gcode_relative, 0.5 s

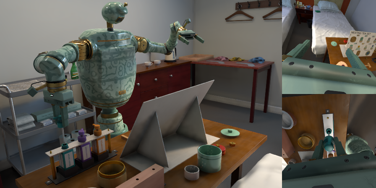R 508 -602 213, -1 1 -100, -99 -14 1, 31. L 458 350 430, 88 -26 -40, -28 -96 0, 110. Base. Camera 1298 -984 534, -68 68 -27, 72 70 -4

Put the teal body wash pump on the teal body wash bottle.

T1 G91 G1 X0.4 Y0.6 Z-63.1 A0.0 B0.0 C0.0 S26.1
